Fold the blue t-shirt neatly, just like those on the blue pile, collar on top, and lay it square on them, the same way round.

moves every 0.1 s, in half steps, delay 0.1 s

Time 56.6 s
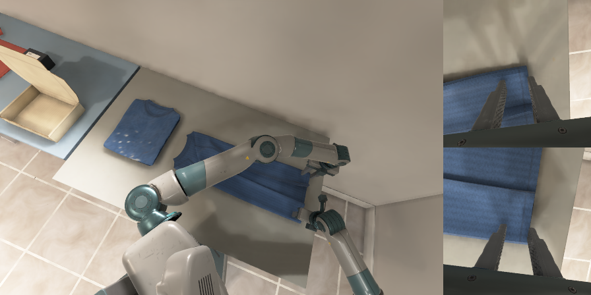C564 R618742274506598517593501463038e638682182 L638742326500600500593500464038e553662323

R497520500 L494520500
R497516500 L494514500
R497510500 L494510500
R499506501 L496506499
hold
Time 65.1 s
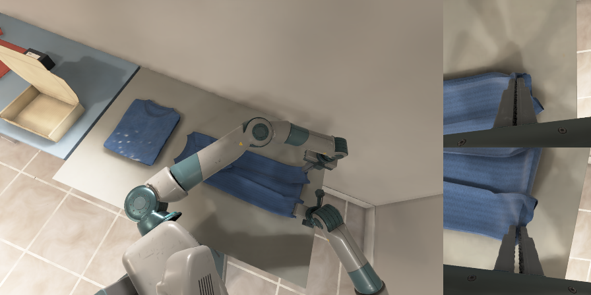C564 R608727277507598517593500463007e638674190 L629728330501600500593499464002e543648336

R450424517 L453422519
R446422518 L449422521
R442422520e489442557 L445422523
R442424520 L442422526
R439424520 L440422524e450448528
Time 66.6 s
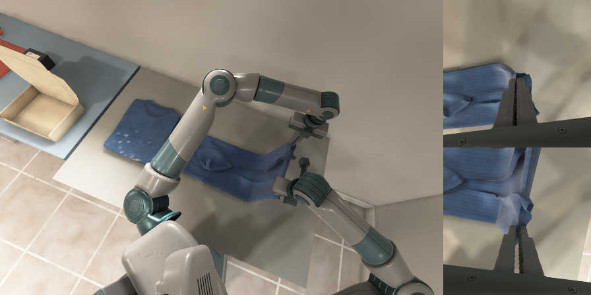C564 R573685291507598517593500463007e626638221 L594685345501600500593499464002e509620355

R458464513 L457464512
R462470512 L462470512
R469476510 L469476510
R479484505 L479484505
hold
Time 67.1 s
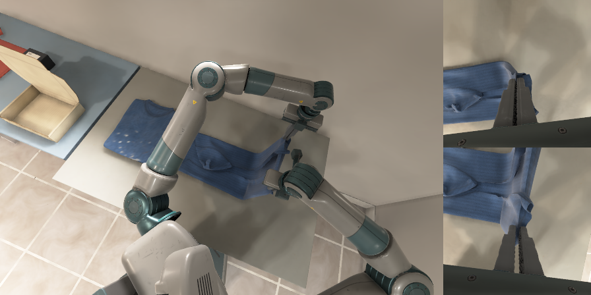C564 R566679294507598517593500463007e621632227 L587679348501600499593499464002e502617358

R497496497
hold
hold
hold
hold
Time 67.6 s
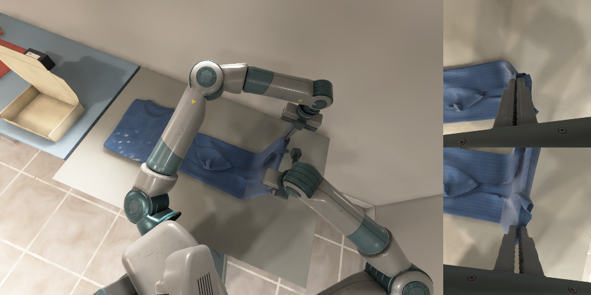C564 R566679294507598517593500463007e621632227 L586679348500600499593499464002e501617358

hold
R501498496 L503498497
hold
hold
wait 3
B500501500
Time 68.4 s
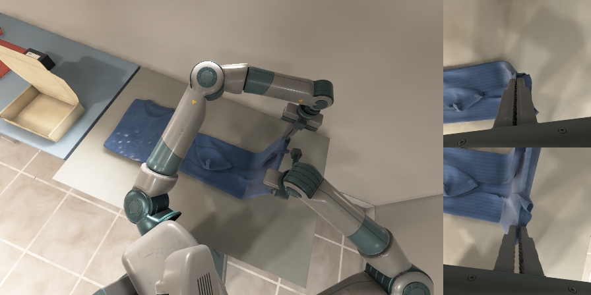C564 R566679294507598517593500463007e621632226 L587679348500600499593499464002e502617358

B496506500
B490517500
L493496499 B483529500
R487496502499500499500 B477540500
B473547501
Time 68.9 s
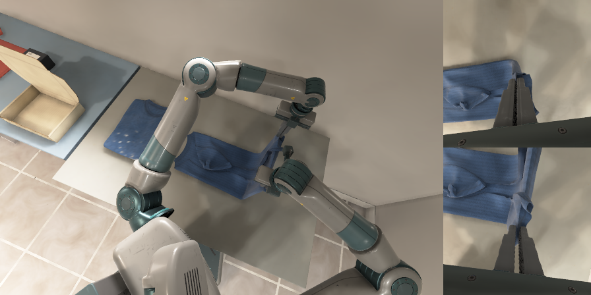C564 R554679298506598517593501463007e609632232 L575679352500600500593500464002e489617363

B471551501
B471551500
B472549500
B475544500
B480535500
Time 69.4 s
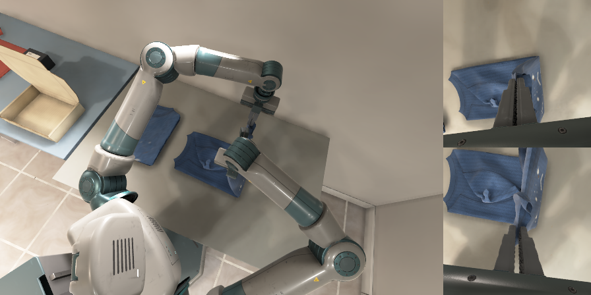C564 R524679311507598516593500463007e580632243 L545679365501600499593499464002e461617374

B486525501
B492513501
L505498494501500501500
hold
hold
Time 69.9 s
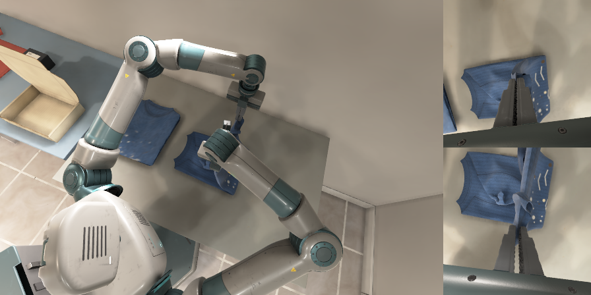C564 R518679313506598517593500463007e573633246 L538679367500600500593500464002e454617377

hold
hold
hold
hold
hold
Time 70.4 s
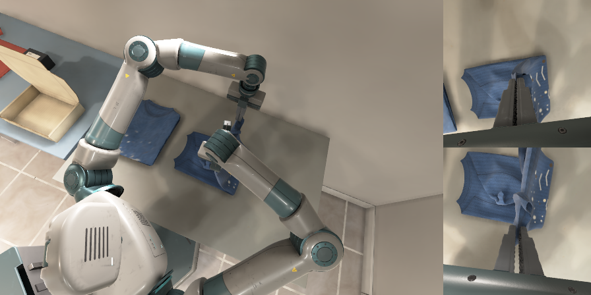C564 R517679313507598517593500463007e572632246 L538679368500600500593499464002e453617377

hold
hold
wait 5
R489502501 L489502501
R479508505 L479506505
R467512510 L467512510
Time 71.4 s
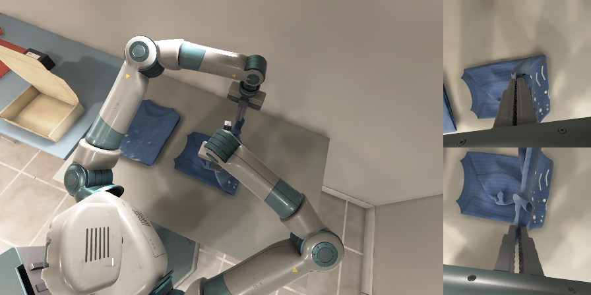C564 R517679313506598517593500463007e572632247 L538679367500600500593500464002e453617377

R458516513 L461516513
R454522515 L454522515
R450526517 L450526517
R446532518 L446532518
R442536520 L443536521
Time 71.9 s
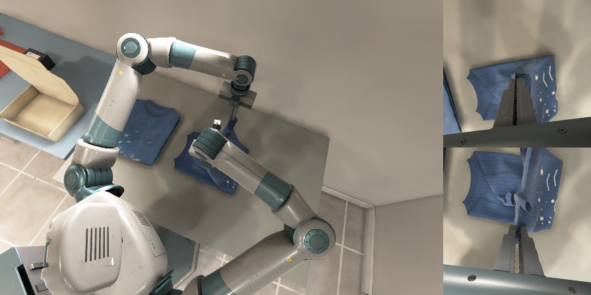C564 R508684317507598517593500463007e567633256 L529684371501600500593499464002e443620383

R439542520 L440540521e450520528
R439546520 L439544520501502501500e449520527
R439550520 L439550520e450524525
R440554519 L440554519e450530525
R440560519 L442560520e452536527
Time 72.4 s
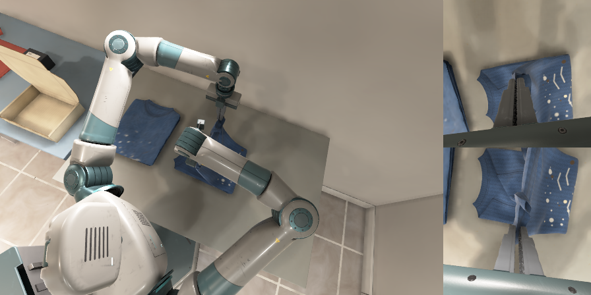C564 R495694322507598516593500463007e560636267 L516694376500600500593500463002e431624389

R443566519 L443564519e453536525
R444570517 L447570517
R448572515 L448572515
R453572514 L453572514
R457572512 L457570512
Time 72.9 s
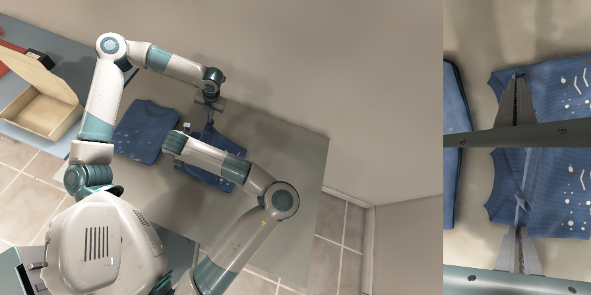C564 R483708327507598516593500463007e553644278 L505709380500600500593500463002e420632395

R462570512 L462568512
R467566510 L467566510e475532513
R471562509 L472562507
R475558507 L473558506
R479552505 L478552504500500500500
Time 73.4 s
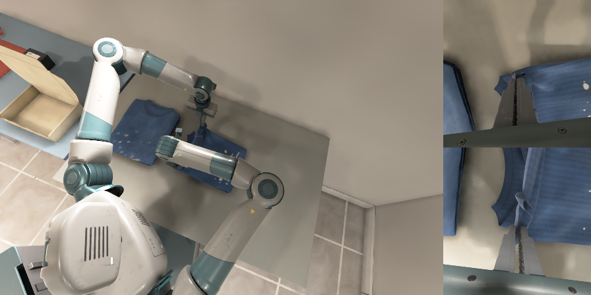C564 R476723330507598516593500463007e548653284 L497723383500600500593500463002e415639397

R480548504 L480546504
R485540502 L485540502
R487534502 L489532501
L493518499
L496508499
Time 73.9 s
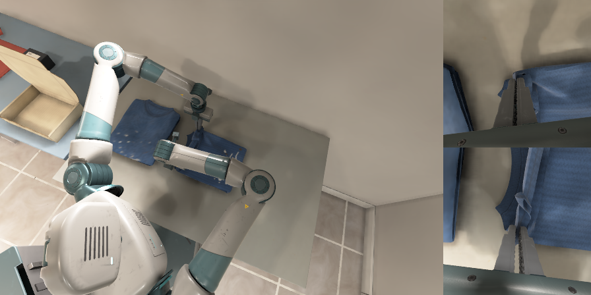C564 R472733331507598516593500463007e545658287 L494733384500600500593500463002e413644399

R500502497
R500500497
hold
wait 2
R499502499 L500502497
R499508499499500501500 L498508496
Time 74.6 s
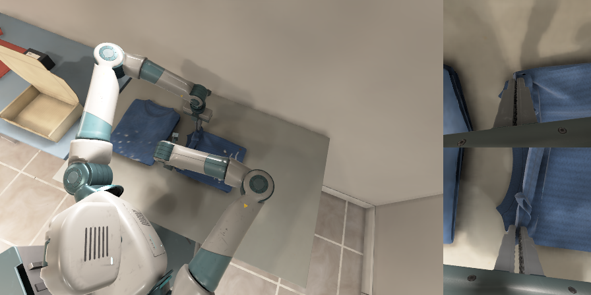C564 R472733331507598517593500463007e545659287 L493733385500600500593500463002e412644399

R497514500 L497514497
R496518499 L494518497
R494518500 L494518497
R496516499500500500510 L494516497500500500515
R494510500 L494510497
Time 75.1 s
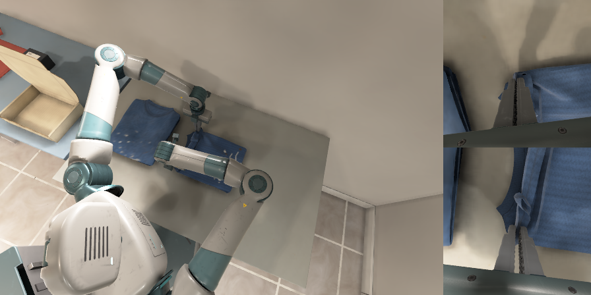C564 R472737331506599516593500463007e545661288 L493737384500600500593500463004e412646399

R494504500500500500514 L493504499500500500514
R492500500 L492500500
R492498500500500500513 L492498500500500500514
R490498502 L492496500
R489498503 L489496501
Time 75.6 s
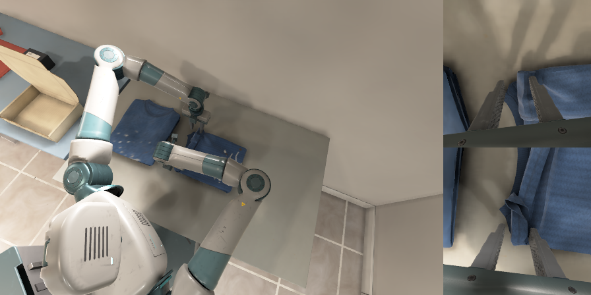C564 R470738332506599515593500463044e543662289 L491738385500600500593500463045e411647400

R482496505 L482496505e484496499
R472494507 L471494509
R464490510 L462490512
R457484512 L458482513
R455470514 L455468514
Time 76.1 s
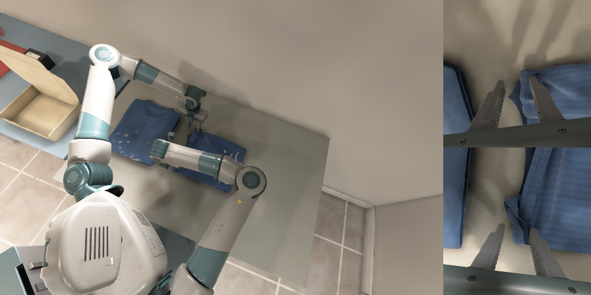C564 R465737334506599515593500463044e538661292 L486737387500600500593500463045e404647399

R458456513 L458454511
R465440512 L466440507
R479430505 L479430503
R504424496 L503426494e500466492
R532426486 L529426483e531460493
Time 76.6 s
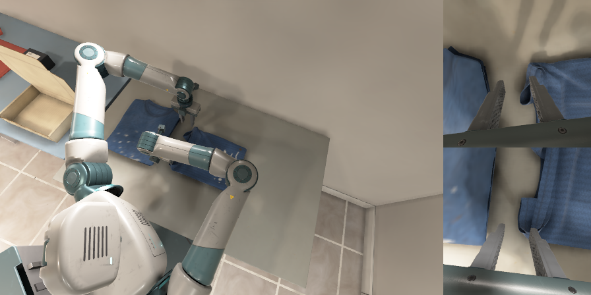C564 R458727337506599515593500463044e533655294 L479727389501600500593499463045e396644398

R561430474 L559428470e561454493
R582438466 L579436461e582456493
R589452461 L587450457e594462491
R589466461500500500496 L587466457500500500496e596468489
R584480463 L584480460
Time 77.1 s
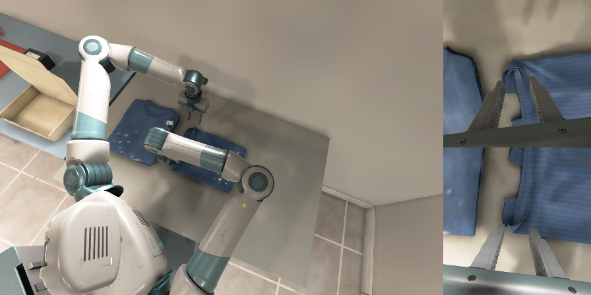C564 R472714331506599516593501463044e547648284 L492714383500600500593500463045e412634396

R583488465 L583488462
R582494466 L580492462
R579494466499500499496 L579494463500500500496
R575496468 L575496465
R571496469 L570496467e575492479
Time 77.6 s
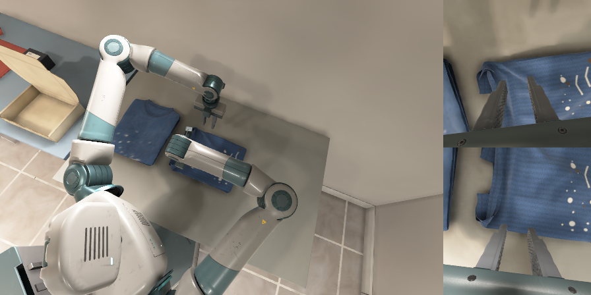C564 R489712324506599516593501463036e560649272 L510712375499600500593501463037e430632393

R565496473 L565496470
R558496474 L557496473
R550498478 L548496476
R541498481500500500497 L540498480501500499497
R526498486 L526498486
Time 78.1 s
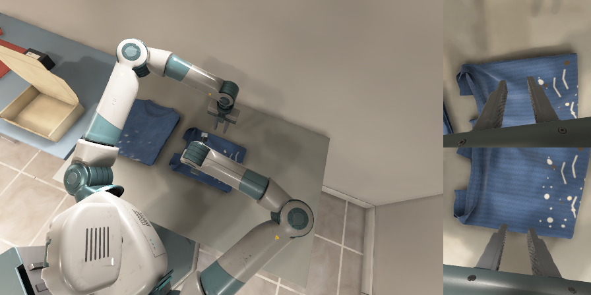C564 R502711319506599515593500464034e569650262 L522711370499600500593501463037e442630389

hold
hold
hold
hold
hold
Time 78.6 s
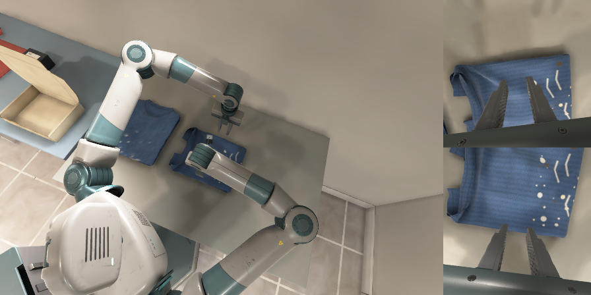C564 R505711318506599515593500464033e570650260 L525711369500600500593500463034e443630388

R511500494501500501503 L511500494
R523502489503500503500 L523502489500500503503
R540506482503500506500 L539504481503500506500
R550510478505500507500 L548508476503500508505
R558514474505500510500 L557514473503500508500
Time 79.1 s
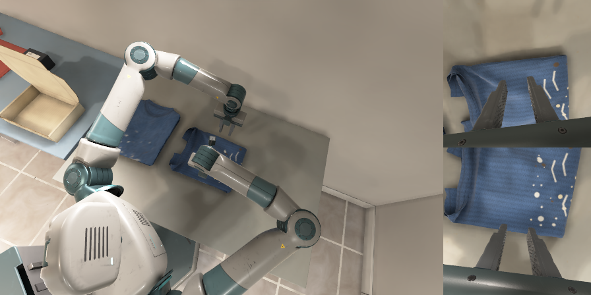C564 R509712316504599517593502464036e575653253 L529712367498600501593502463039e451631385

R561520474505500510504 L561520471505500510500e590512457
R565526473505502510500 L565526470505500510500e595516451
R565532473505502510500 L565532470506500511503
R565536473506500511500 L564536471505500510500
R561540474506500511500 L559540473505500510500
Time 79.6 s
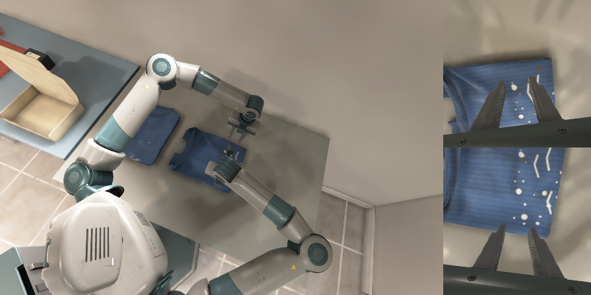C564 R522717311497598520592511463040e584662236 L542717362490599504593511464042e469634376

R554546476505500510500e526550421 L554546476505500510500
R548550479503500508500e520544430 L550550478505500507500
R540550482502500507500 L541550481505500507500
R533550484503500506500 L533550484503500506500
R526542489503500506500 L526542489e549534466
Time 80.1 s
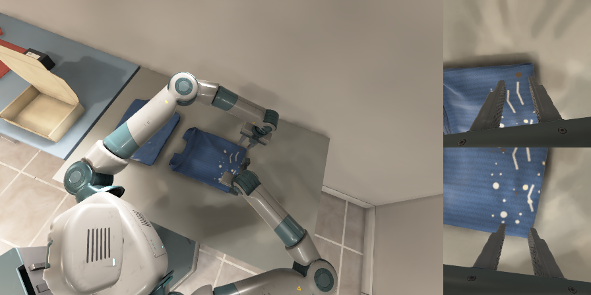C564 R534728307490597523591518464040e588672221 L554728357483598506592518464042e484644366

R519536491 L518536492503500503500e537528474
R511522494 L511522494
R504512496
hold
hold
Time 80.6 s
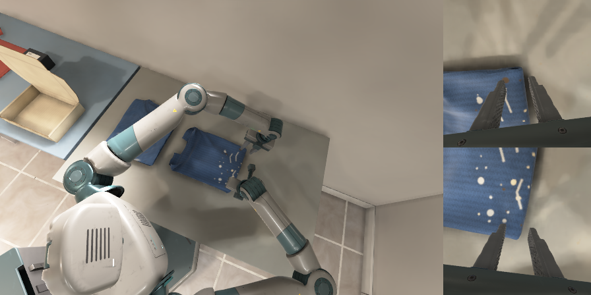C564 R537734305488596524591521464040e589675216 L557734355481598508591521464042e488647363

hold
hold
L497498500
R497498503 L494498503
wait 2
R496498502
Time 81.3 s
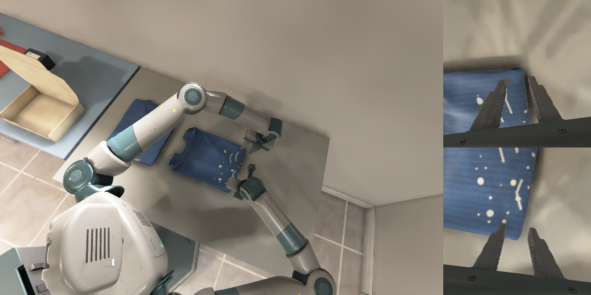C564 R537734305488596524591521464040e589675217 L557734356481598508591520464042e488646363

hold
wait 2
R499504499 L497504500
R499510499 L497510500
R499518499 L497520500
R497524500 L496524499
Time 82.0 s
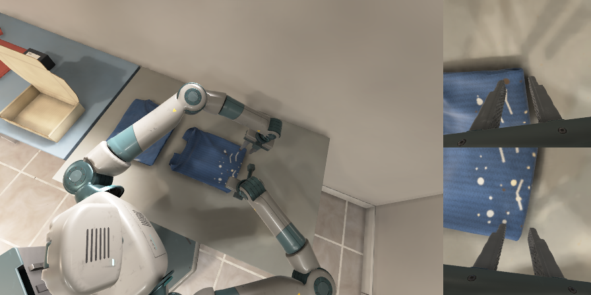C564 R537735305488596524591521464040e588677217 L557735356481598508591520464042e488647363

R496528499499500501500 L496528499
R496528499 L496528499
R494526500 L496528499
R494522500 L496526499
R494520500 L496522502500500500500
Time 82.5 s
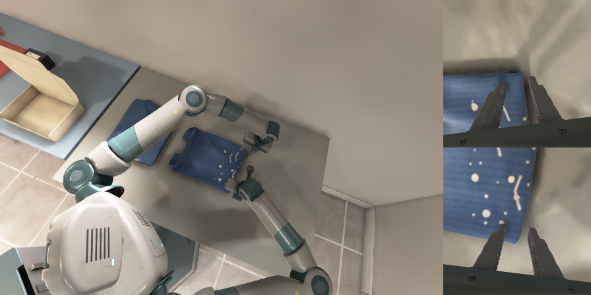C564 R537741305487596524591521464040e588680217 L556741356481598508591520464042e488651364

R494516500 L496518502
R493512502 L496512502
L496508499
hold
R497500500
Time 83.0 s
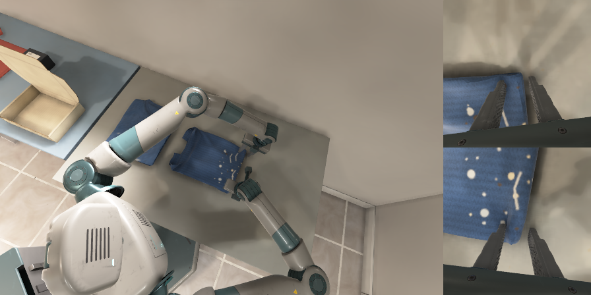C564 R536744306487596524591521464040e588682217 L556744356481598508591521464042e489653364

L497500500
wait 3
R496500502500500500496 L496500502500500500495
R493498502500500500491 L493500502500500500489
R492498503 L492498503
R493498502500500500493 L490498502500500500494
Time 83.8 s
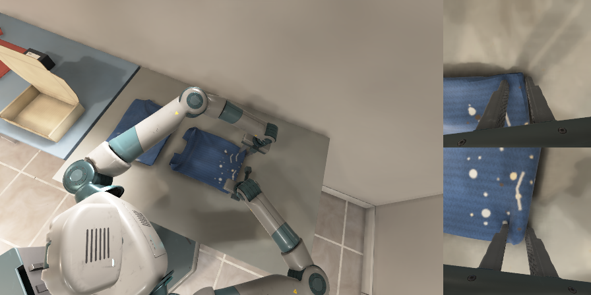C564 R535744306487596524591521464031e588682218 L556745356481598508591521464031e488653364

R492498503 L490498502
R490498502500500500495 L490500502500500500494
R490498502 L490500502
R490498502500500500495 L490500502500500500494
R492498503 L490500502
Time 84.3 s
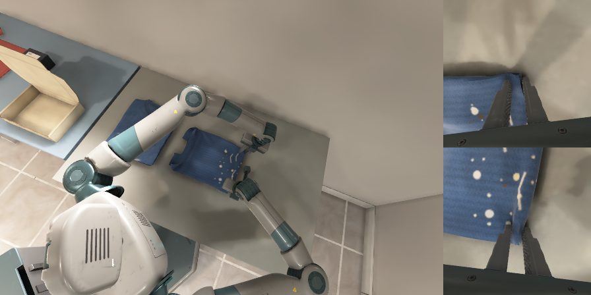C564 R534744306487596524591521464020e588682219 L554744356480598508591521464020e487652365

R492498503500500500494 L490500502500502500495
R492498503 L490500502
R492498503 L492502503
R493500502
hold
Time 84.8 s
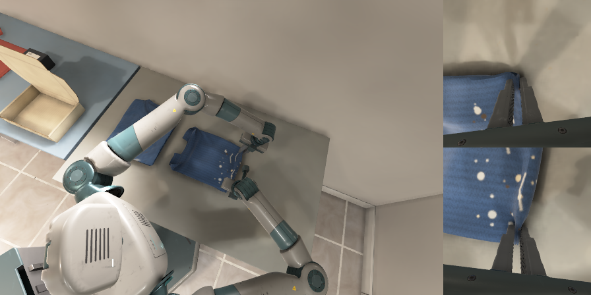C564 R533743307487596524591522464011e587682220 L553744357481598508591521464012e486651366

hold
R497500500500500500496 L496502502500500500495
R497500500500500500504
hold
L497502500
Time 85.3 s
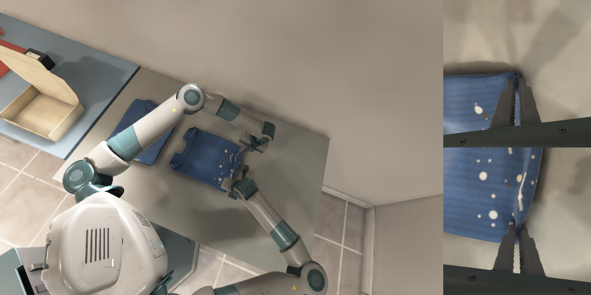C564 R532743307487596524591522464009e587682220 L553744357481598508591521464008e486651367

R500502500499500499490
hold
hold
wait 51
R499494499 L496492502
R499486499 L494482503499500499500
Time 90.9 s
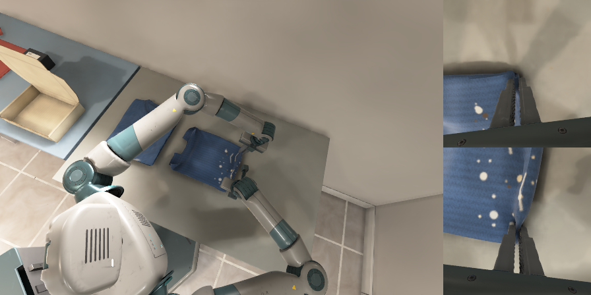C564 R532743307487596524591521464008e587682221 L553744357480598508591521464008e486651367

R499476499500500497500 L494472503
R497466500 L493464502500500497500
R494456500498500496500 L493456502500500497500
R493450499498500496500 L493450502498500496500
R492446500498500496500 L492444503498500496500e483470507
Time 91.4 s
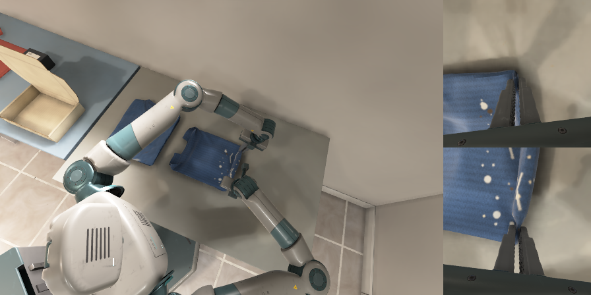C564 R532737307488597523591520464007e587677223 L552737358482598507591520464008e483647368

R490442502497500494500 L492440503497500494500e481464507
R487438502497500494500 L489436503498500493500
R487434502497500492500 L489434503498500493500
R487430502497500492500 L486430504497500492500
R486428504495500490500 L485428505497500492500
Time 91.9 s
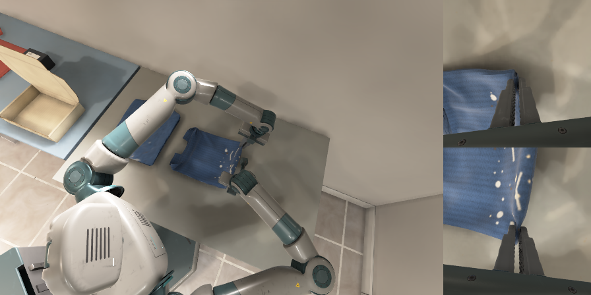C564 R530725308493597522592515464007e586667228 L550725358486599506592515463008e477638371

R485428505495500490500 L483428507495498490500
R482430505495500490500e482434538 L483428507495498490500
R481430507495500488500 L481430507495500488500
R481432507495500488500 L481432507495500488500
R479434505495500488500 L479434508495500488500
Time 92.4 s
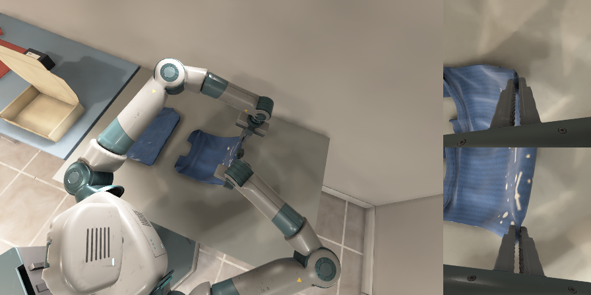C564 R527710309500598519593507464007e583653236 L547710360494600502593507463008e467630376

R479438505495500488500 L481438507495500488500e456472516
R482444505495500488500 L481442507495500488500
R482448505495502488500 L482446505497500489500
R483452504495500488500 L482452505495500490500
R483458504497500489500 L485458505495500490500
